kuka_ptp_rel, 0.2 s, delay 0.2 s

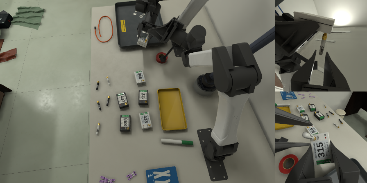R joints -31 -18 149 49 28 71, 275 -231 924, 46 76 -47, 89 -36 29, 44. L joints 86 36 108 -74 137 -45, 242 -223 981, 77 -59 23, 43 75 50, 25. Camera 355 299 1477, -3 -42 -90, -99 12 -2

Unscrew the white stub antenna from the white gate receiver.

R: PTP_REL {A1 0.16, A2 1.33, A3 -1.23, A4 0.68, A5 0.00, A6 -1.08}
R: GRIP(34.2)
L: PTP_REL {A1 -0.08, A2 -1.15, A3 0.91, A4 1.33, A5 -0.28, A6 0.92}
